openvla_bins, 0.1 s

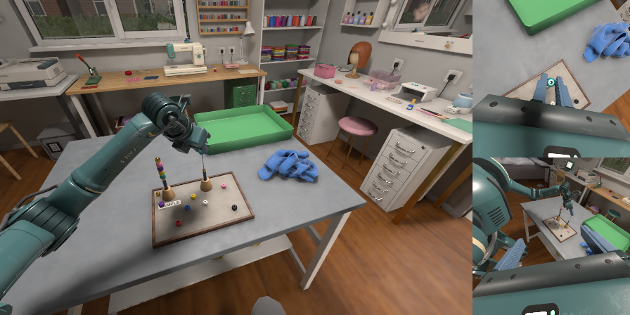R 290 -13 166, -86 10 49, 19 -84 50, 110. L -108 -26 601, 24 35 91, 91 25 -33, 17. Base. Camera 524, 0 -80 -61

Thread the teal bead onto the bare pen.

128 128 128 128 128 128 255 128 135 133 128 128 128 30 128 128 128
